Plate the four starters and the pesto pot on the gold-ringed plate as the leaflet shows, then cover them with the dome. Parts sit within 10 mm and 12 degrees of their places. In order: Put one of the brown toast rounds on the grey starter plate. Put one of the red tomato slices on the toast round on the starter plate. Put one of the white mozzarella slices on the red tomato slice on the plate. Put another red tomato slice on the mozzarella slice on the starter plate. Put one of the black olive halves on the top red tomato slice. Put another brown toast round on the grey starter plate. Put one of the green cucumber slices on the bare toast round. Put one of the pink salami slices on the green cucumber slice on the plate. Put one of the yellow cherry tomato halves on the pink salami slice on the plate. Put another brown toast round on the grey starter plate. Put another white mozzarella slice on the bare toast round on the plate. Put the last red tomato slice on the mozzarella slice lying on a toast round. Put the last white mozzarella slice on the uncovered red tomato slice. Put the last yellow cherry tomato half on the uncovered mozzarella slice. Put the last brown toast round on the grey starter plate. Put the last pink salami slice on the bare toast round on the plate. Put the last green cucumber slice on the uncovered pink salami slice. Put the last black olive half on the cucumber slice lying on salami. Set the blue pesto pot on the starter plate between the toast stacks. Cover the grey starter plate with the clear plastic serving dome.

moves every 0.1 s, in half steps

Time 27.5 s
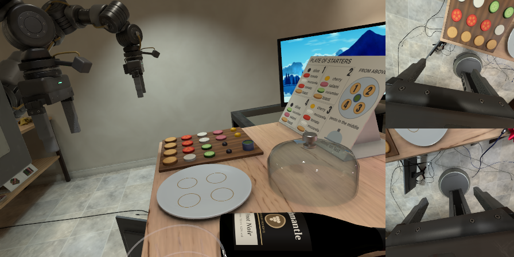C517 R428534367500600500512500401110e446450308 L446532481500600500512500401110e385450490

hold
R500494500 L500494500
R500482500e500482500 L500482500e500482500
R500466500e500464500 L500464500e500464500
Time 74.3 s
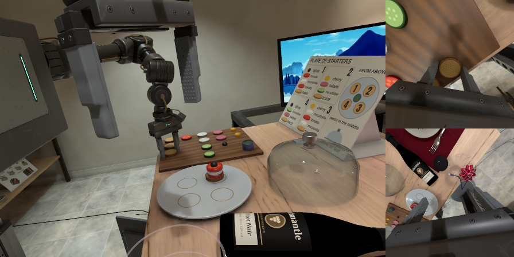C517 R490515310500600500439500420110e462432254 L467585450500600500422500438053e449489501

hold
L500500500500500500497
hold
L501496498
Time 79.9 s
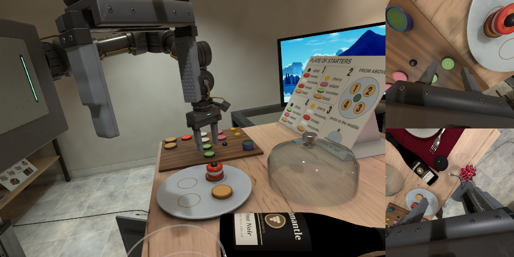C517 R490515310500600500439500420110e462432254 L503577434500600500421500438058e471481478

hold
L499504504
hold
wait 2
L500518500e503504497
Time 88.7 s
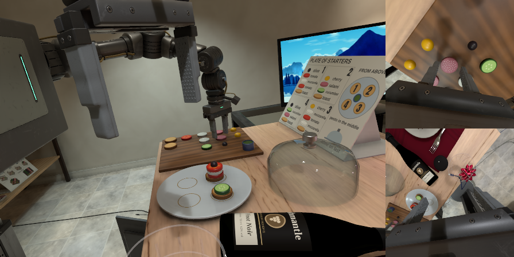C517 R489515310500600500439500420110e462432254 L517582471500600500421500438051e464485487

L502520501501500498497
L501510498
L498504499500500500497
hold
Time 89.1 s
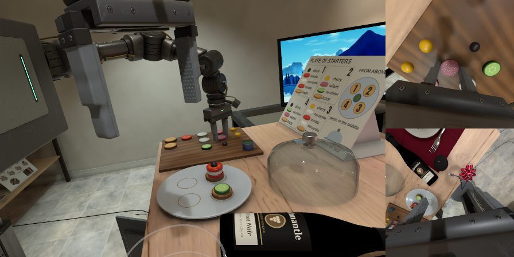C517 R490515310500600500439500420110e462432254 L517585471500600500421500438045e465487487

L500500500500500500497
hold
L500500500500500500497
hold
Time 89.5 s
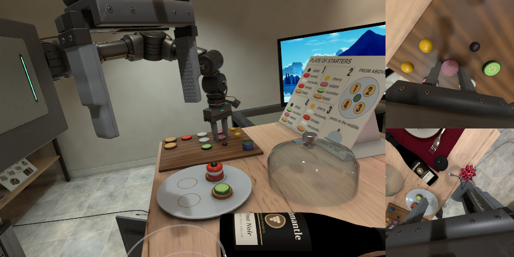C517 R490515310500600500439500420110e462432254 L517585471500600500421500438041e465487487

L501498498
L500486489500500500497
L497472473
L493464449
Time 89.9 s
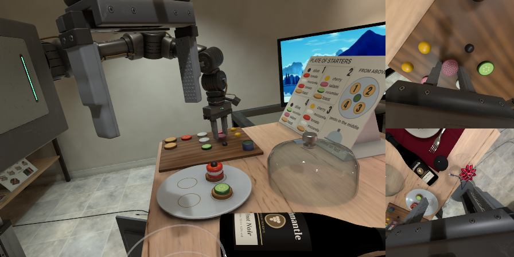C517 R490515310500600500439500420110e462432254 L517582468500600500421500438039e465485486

L491462426
L488464406500500500497e517478476
L488468393e526476463
L488474389
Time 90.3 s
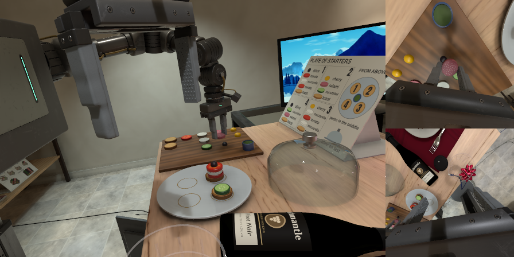C517 R489515310500600500439500420110e462432254 L514575451500600500421500438038e468481482

L486476386
L485478386
L485482386
L487484384499500502497e539488429
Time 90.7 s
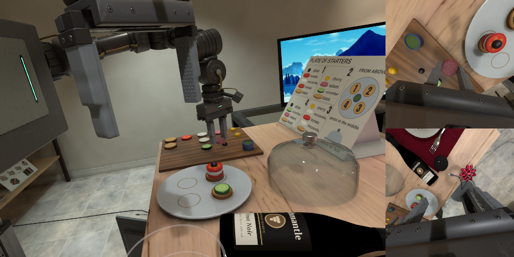C517 R490515310500600500439500420110e462432254 L512571428500600500421500438037e475479471

L487486384e537470418
L487488384e534472414
L485492386500500500500e531486411
L486494386e527500414
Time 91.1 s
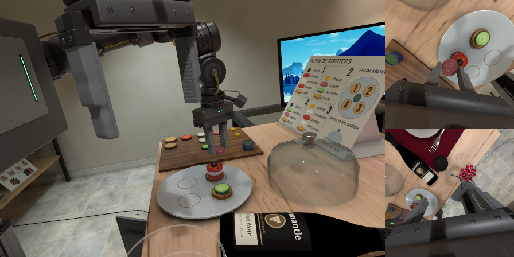C517 R490515310500600500439500420110e462432254 L509568401500600500421500438037e483475453

L486498388e524506411
L488504400e519506413
L489508413
L492508440
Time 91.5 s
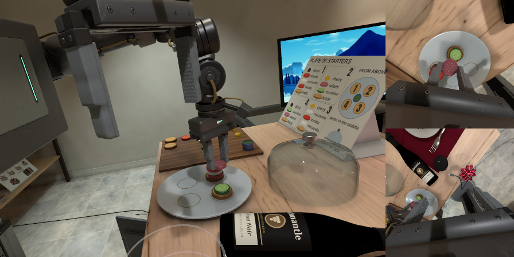C517 R490515310500600500439500420110e462432254 L506569381500600500421500438036e487476435

L495506462
L497504484
hold
hold
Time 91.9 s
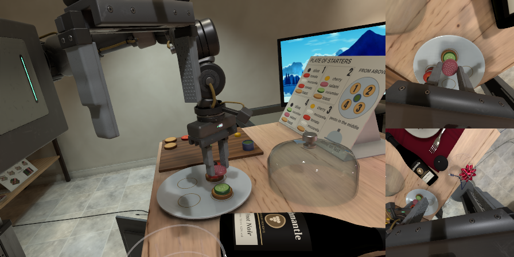C517 R490515310500600500439500420110e462432254 L506570378500600500421500438036e487477431

hold
hold
hold
hold
L501498503
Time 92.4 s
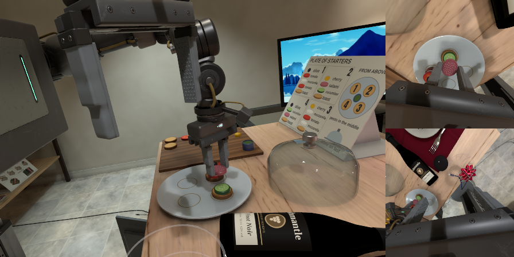C517 R490515310500600500439500420110e462432254 L506570378500600500421500438036e487477431

hold
hold
hold
L500520500
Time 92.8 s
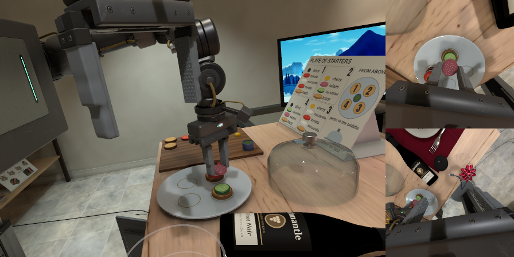C517 R490515310500600500439500420110e462432254 L506570378500600500421500438036e487477431

L502540501
L502548501
L502542501
L500532500
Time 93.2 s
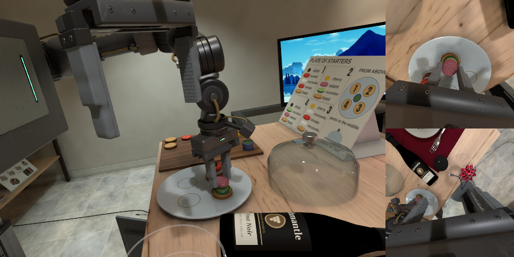C517 R490515310500600500439500420110e462432254 L506579378500600500421500438036e488483430

L500520500
L500508500
L498504499500500500517
hold
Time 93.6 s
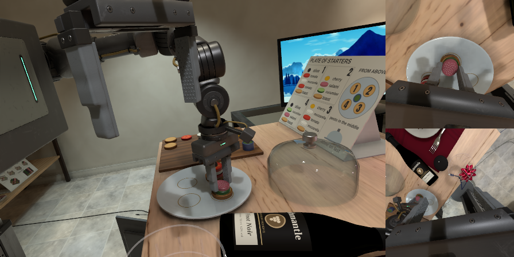C517 R490515310500600500439500420110e462432254 L506581378500600500421500438036e488485430

hold
hold
hold
hold
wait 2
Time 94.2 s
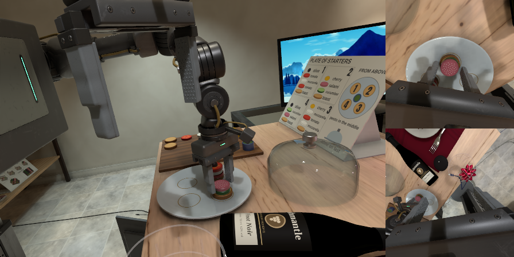C517 R490515310500600500439500420110e462432254 L506581378500600500421500438053e488486430

L501482503
L503462510
L507444526e493454531
L512438547500500500491e489446543
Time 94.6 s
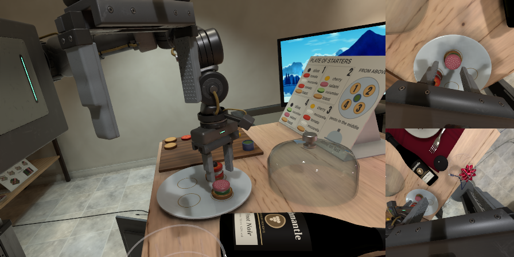C517 R490515310500600500439500420110e462432254 L507573382500600500421500438053e488481433

L519444575
L527460595
L531476607
L532488610
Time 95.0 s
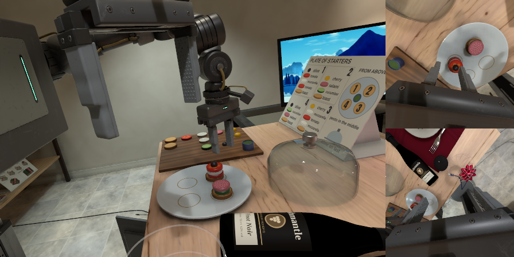C517 R490515310500600500439500420110e462432254 L513565401500600500421500438044e484473448

L530498609
L532504610e476498566
L531510607e477500557
L531514607e479508550
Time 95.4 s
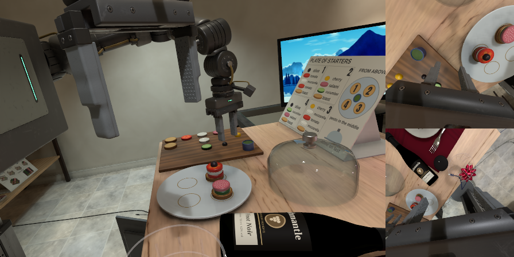C517 R490515310500600500439500420110e462432254 L519566424500600500421500438044e479473461

L532518610e478508547
L533522608
L532524610
L531526607
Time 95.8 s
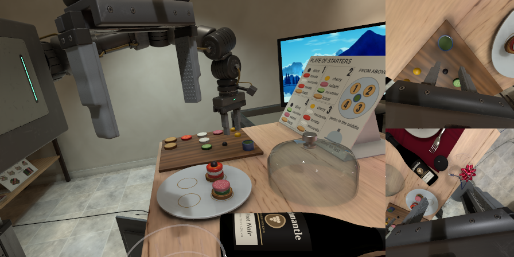C517 R490515310500600500439500420110e462432254 L525570443499600500421499438044e476476470

L531526607501500498500
L530528603
L526526593
L522524579
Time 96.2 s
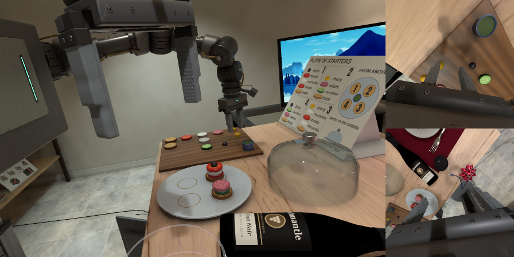C517 R490515310500600500439500420110e462432254 L531576465500600500421500438044e475482472

L517516553e504528500
L510510536e504524495
L505504517e502514501
hold
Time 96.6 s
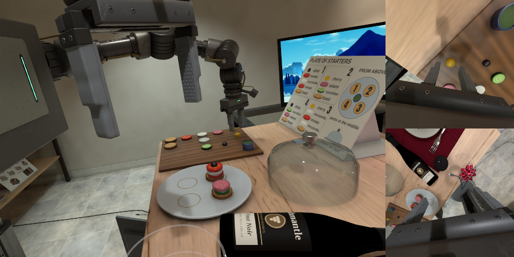C517 R490515310500600500439500420110e462432254 L534579473500600500421500438044e476487472

hold
hold
hold
L499518497
L500532496
